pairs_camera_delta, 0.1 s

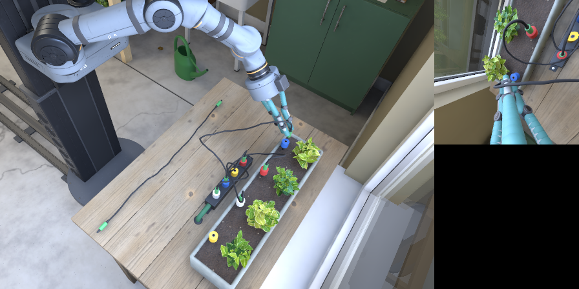R 215 -47 1022, 47 77 44, -84 54 -3, 15. Base. Camera 973, 5 -57 -82

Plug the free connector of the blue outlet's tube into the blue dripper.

position x=-1 y=+3 z=+3 grip=-14
